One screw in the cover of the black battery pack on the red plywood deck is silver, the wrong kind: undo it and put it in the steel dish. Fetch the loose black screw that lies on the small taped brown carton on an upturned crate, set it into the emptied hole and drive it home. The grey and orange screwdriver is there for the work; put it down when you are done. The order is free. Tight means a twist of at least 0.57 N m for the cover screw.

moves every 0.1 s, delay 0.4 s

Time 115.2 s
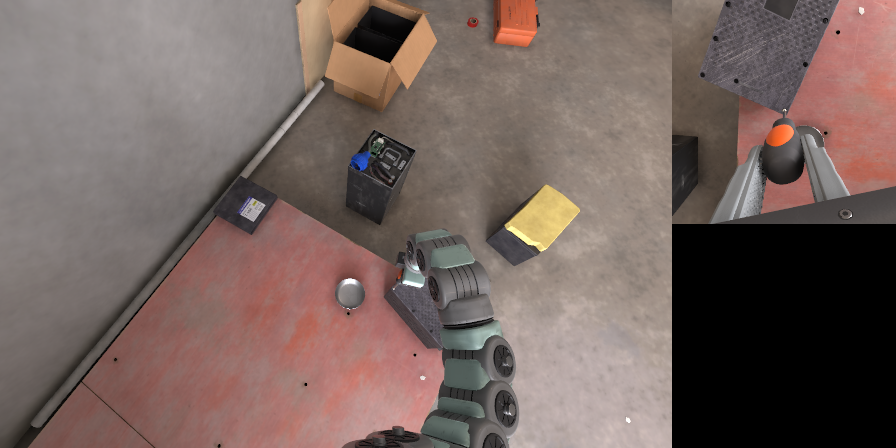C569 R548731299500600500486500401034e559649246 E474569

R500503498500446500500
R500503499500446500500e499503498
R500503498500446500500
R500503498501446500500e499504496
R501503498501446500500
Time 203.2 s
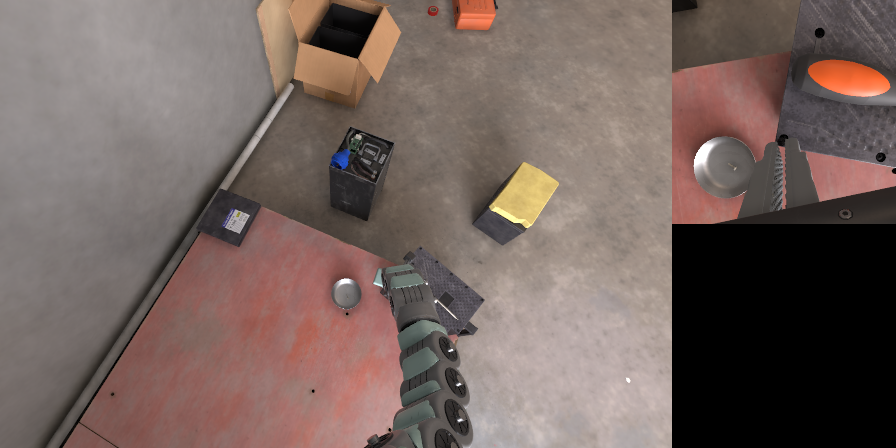C569 R543776301505599512594499466006e544671246 E474569

R499499500496500501500
R499499499497500501500
R501500497497500501500
R501501496496500501500
R500500498496500501500
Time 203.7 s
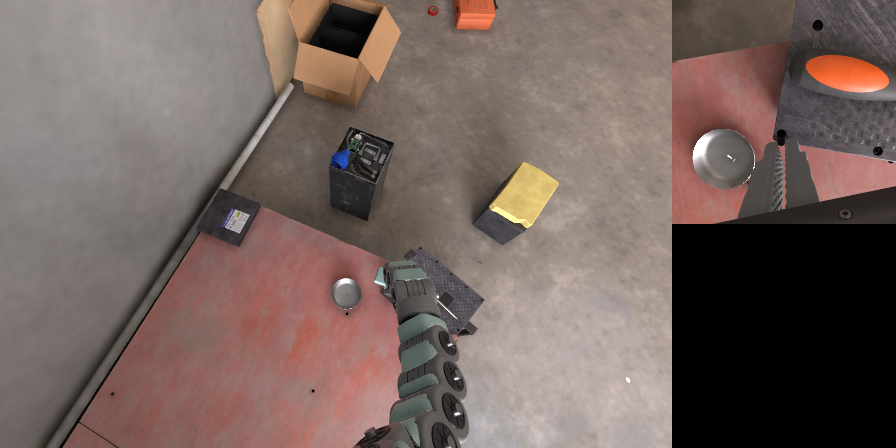C569 R543775300502600506594500466006e543670249 E474569

hold
hold
R499500502
R500500503
hold
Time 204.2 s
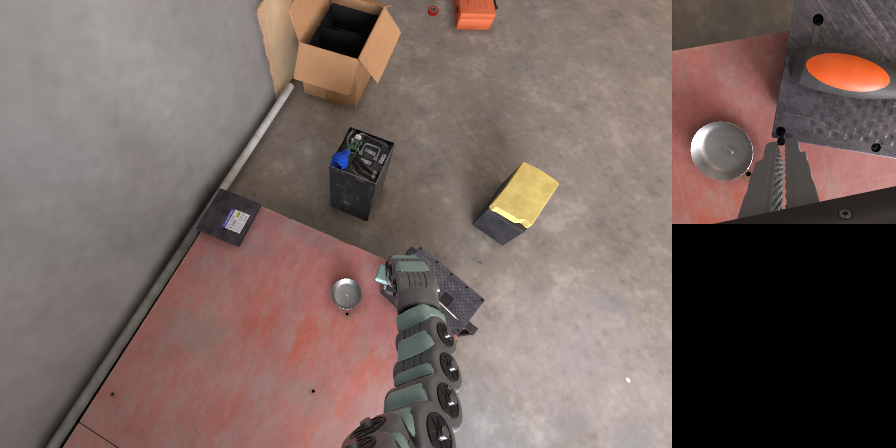C569 R543775299500600500594500466006e542670253 E474569

hold
R500501499
R500502500
R500502500
R500502500
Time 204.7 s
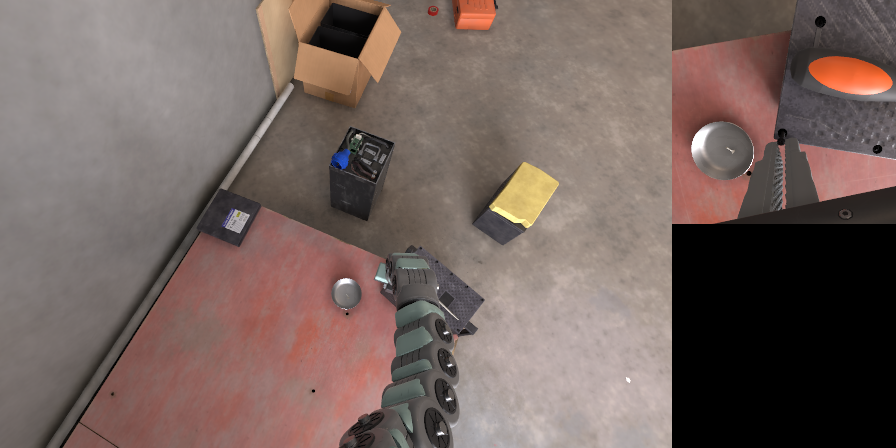C569 R543775300500600500594500466006e542670254 E474569

R500502499
hold
hold
hold
hold
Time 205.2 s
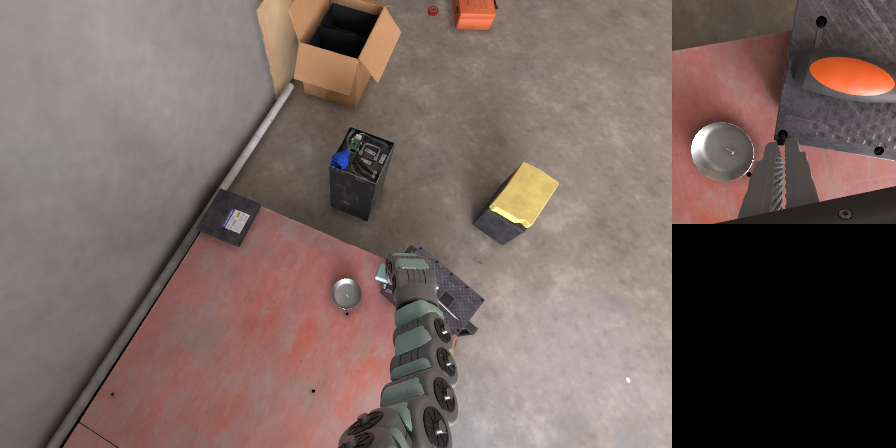C569 R543776300500600500594500466006e541670255 E474569

R501501500
R501502500
R501502501
R501502500
R501502501
R502502501
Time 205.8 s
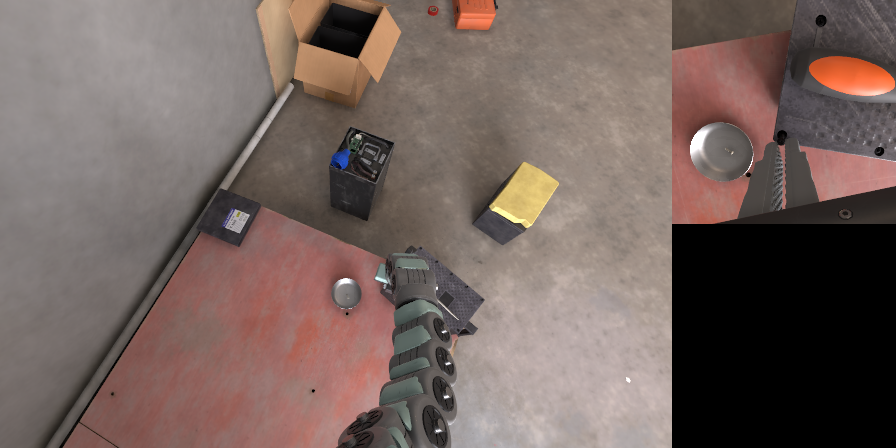C569 R543776300500600500594500466006e541670255 E474569

hold
R500501500
R499501500500500500497
hold
hold
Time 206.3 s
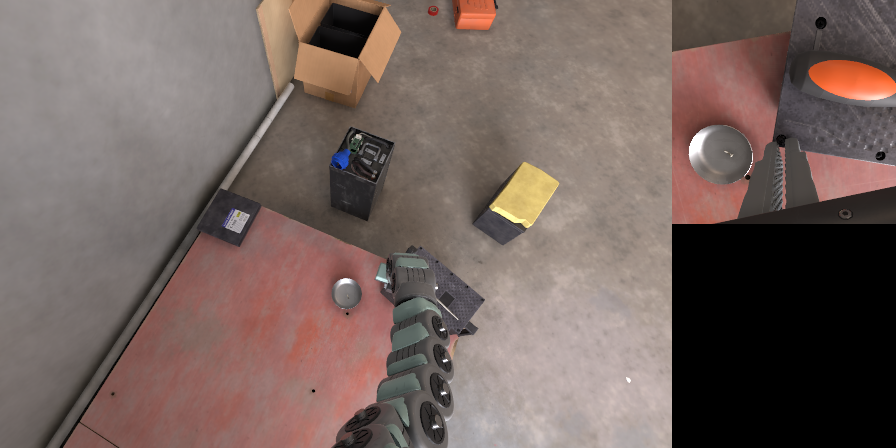C569 R544777300501600500594499465002e540670256 E474569

R500500500500500500531
hold
hold
hold
hold
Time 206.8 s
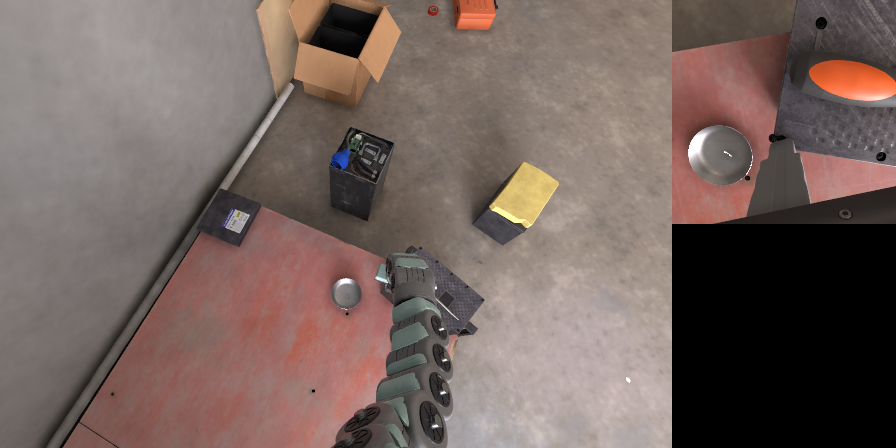C569 R544778300501600500594499466000e540671256 E474569

hold
hold
hold
hold
hold
hold
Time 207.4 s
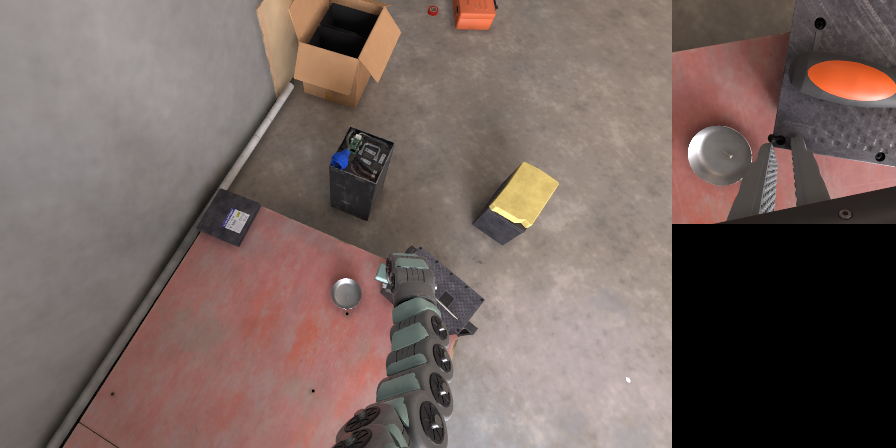C569 R544778300501600500594499466021e540671256 E474569

hold
hold
hold
R501500500
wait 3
R500497500
R500495500
R500493500
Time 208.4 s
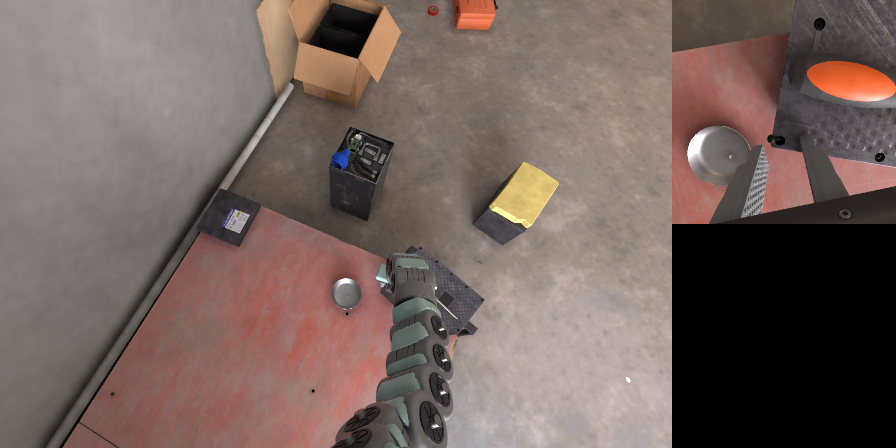C569 R544778300501600500594499466033e540671256 E474569

R500491500500498500500
R500491502500489501500
R499492505500478501500
R498495509500466501500
R497498510500457500500
R497500510500455500500
